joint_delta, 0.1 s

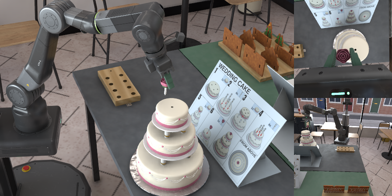R joints 28 37 34 15 95 -43, 614 -302 1144, 32 11 -94, 31 -95 -1, 37. Torso joints 343. Base. Camera 465 -1424 1913, 6 80 -60, 100 -7 0

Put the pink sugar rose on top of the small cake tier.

R525553410507539487494
